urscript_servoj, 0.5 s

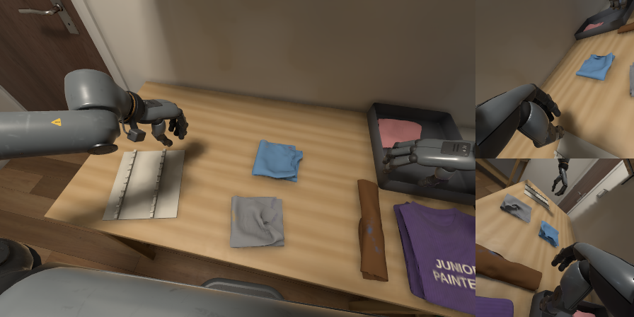R joints 20 114 -38 120 144 -37 -74, 448 -360 123, 13 -1 -99, 41 91 5, 64, tips 17 7 124, 27 86 125, 6 87 124, -16 87 121. L joints 41 105 -59 143 59 -34 40, 465 226 146, 1 0 -100, -86 50 -1, 18, tips 17 -30 123, 25 -63 124, 6 -64 124, -14 -64 121. Torso joints 596. Base. Head 8 55. Camera 122 10 580, 57 8 -82, 14 -99 0
servoj([0.3525, 1.9914, -0.6650, 2.0924, 2.5054, -0.6490, -1.2933]) # right
rq_move(86) # right
set_thumb([0.017, 0.007, 0.124]) # right
set_index([0.027, 0.086, 0.125]) # right
set_middle([0.006, 0.087, 0.124]) # right
set_ring([-0.016, 0.087, 0.121]) # right
servoj([0.7112, 1.8246, -1.0228, 2.4957, 1.0331, -0.5996, 0.6995]) # left
rq_move(208) # left
set_thumb([0.017, -0.030, 0.123]) # left
set_index([0.025, -0.063, 0.124]) # left
set_middle([0.006, -0.064, 0.124]) # left
set_ring([-0.014, -0.064, 0.121]) # left
set_torso([0.596])
set_base([0.000, 0.000, 0.0000])
set_head([0.1387, 0.9609])

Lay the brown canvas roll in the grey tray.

servoj([0.3525, 2.1211, -0.7427, 2.2959, 2.5957, -0.6084, -1.5595]) # right
rq_move(85) # right
set_thumb([0.017, 0.006, 0.124]) # right
set_index([0.027, 0.087, 0.125]) # right
set_ring([-0.016, 0.086, 0.121]) # right
servoj([0.7109, 1.8253, -1.0228, 2.4960, 1.0326, -0.5987, 0.6998]) # left
set_thumb([0.017, -0.029, 0.123]) # left
set_index([0.025, -0.064, 0.124]) # left
